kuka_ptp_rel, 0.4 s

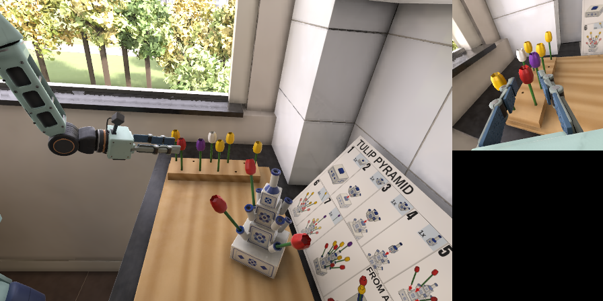R joints -42 27 -3 138 -146 63 -8, 545 234 1068, 96 13 -25, 13 -99 1, 44. Torso joints 389. Base. Camera 447 -464 1468, 33 80 -51, 94 -34 8

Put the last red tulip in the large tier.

PTP_REL {A1 1.73, A2 2.75, A3 -0.67, A4 -4.68, A5 -1.96, A6 -2.14, A7 -0.17}
